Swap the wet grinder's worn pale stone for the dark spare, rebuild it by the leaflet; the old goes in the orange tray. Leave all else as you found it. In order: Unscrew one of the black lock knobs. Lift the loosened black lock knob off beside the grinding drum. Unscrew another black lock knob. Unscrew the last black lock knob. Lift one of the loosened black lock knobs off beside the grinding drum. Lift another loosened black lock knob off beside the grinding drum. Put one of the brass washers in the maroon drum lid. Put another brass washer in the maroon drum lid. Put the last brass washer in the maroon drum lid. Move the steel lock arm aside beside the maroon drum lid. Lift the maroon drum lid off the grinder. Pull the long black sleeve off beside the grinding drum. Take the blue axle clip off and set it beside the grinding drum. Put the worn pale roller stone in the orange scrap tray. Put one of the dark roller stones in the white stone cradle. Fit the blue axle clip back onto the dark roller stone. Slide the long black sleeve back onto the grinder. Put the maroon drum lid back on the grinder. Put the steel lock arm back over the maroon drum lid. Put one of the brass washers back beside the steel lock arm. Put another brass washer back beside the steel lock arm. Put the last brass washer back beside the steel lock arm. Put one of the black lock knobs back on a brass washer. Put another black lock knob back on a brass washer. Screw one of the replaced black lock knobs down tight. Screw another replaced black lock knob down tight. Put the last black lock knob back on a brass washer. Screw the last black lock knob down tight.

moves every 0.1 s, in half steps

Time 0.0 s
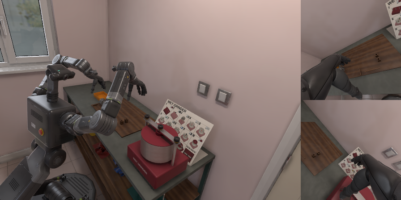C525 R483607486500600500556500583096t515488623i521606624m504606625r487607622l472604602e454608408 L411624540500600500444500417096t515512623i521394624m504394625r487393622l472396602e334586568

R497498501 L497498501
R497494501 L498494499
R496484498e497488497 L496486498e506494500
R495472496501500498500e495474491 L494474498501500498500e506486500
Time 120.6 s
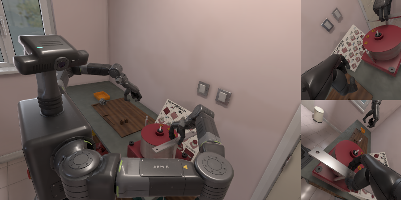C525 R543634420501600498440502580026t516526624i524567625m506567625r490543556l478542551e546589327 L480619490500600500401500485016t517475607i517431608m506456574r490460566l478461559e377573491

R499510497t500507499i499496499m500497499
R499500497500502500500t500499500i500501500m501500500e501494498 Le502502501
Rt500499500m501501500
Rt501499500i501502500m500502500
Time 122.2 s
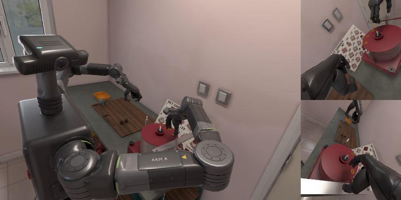C525 R536625429501600498476502597064t515507625i524586625m507586625r490541566l479539559e545578330 L479619490500600500401500485016t517475607i517431608m506456574r490460566l478461559e377574491

R456496555502568501500e485448548
R456496555503568499500
R460500551503562499500
R469510539503550499500
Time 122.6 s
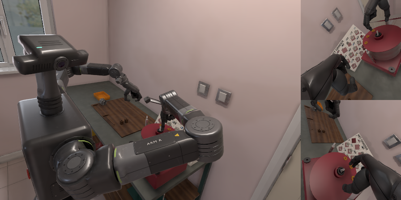C525 R527624440500600499520501598064t515507625i524586625m507586625r490541566l479539559e541567342 L479619490500600500401500485016t517475607i517431608m506456574r490460566l478461559e377574491

R480516522503532499500
R491510507502516501500
hold
hold
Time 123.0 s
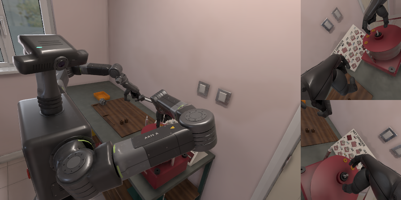C525 R524627445500600500540500592064t515507625i524586625m507586625r490541566l479539559e539566348 L479619490500600500401500485016t517475607i517431608m506456574r490460566l478461559e378574491

hold
hold
hold
hold
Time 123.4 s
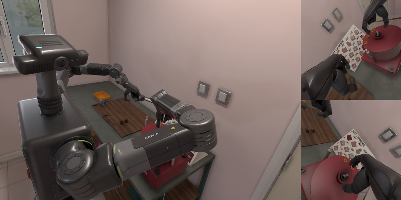C525 R524627445500600500540500592064t515507625i524586625m507586625r490541566l479539559e539566348 L479619490500600500401500485016t517475607i517431608m506456574r490460566l478461559e377574491

R499516497
R500536496e501512507
R500544496
R502542496
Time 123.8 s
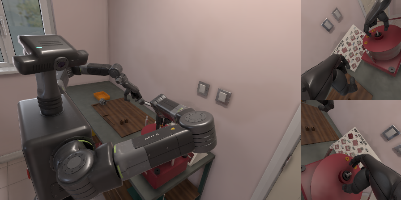C525 R524633445500600500540500592064t515507625i524586625m507586625r490541566l479539559e539569349 L479619490500600500401500485016t517475607i517431608m506456574r490460566l478461559e377574491

R499536497
R499524497
R500512496
R500502496
